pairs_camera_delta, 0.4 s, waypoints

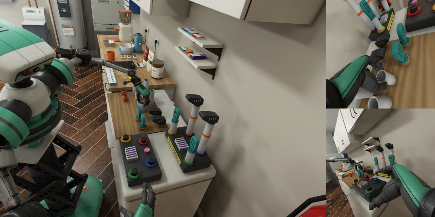R -109 331 676, -39 -18 90, 76 -61 21, 96, tips 15 -12 123, 21 106 124, 4 106 125, -13 107 122, -28 104 102. L -150 -40 1311, -12 79 60, -86 -38 34, 37, tips 15 -20 124, 24 -72 125, 7 -73 126, -10 -40 66, -21 -39 59. Base. Camera 857, 12 -79 -60

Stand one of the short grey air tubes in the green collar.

R: position x=+0 y=-1 z=+0 rotation rx=-0.4 ry=-0.1 rz=-0.1 thumb thumb_x=+0 thumb_y=+0 thumb_z=+0 | L: position x=-2 y=+11 z=+8 rotation rx=+0.4 ry=-0.2 rz=-0.2 grip=-20 thumb thumb_x=+3 thumb_y=-34 thumb_z=-12 index index_x=-2 index_y=+18 index_z=-5 middle middle_x=-1 middle_y=+18 middle_z=-7 ring ring_x=+0 ring_y=+0 ring_z=-3 little little_x=+0 little_y=+0 little_z=-3 | base forward=+0 left=+0 turn_left=+0.0
